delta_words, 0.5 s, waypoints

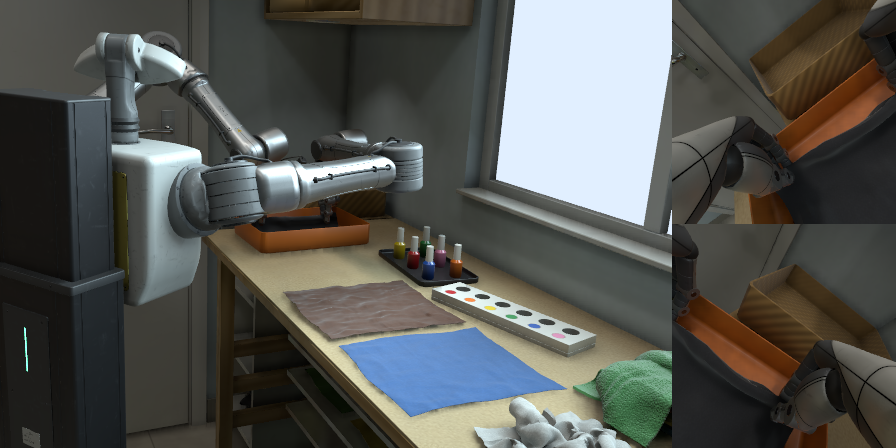R -3 473 1895, 3 100 -7, -41 7 91, 0, tips 17 42 135, 18 57 136, 7 48 68, -11 46 61. L -171 470 1810, 3 100 -7, 42 -7 -91, 0, tips 20 -57 132, 25 -72 135, 7 -72 134, -11 -70 132. Base. Camera 517, 1 25 97, 100 -5 0

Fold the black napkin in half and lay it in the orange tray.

R right 0 open 14t498486499i499515499m500498511r501498510 L open 26t496527502i500501500m500500500r500497500 B500500501
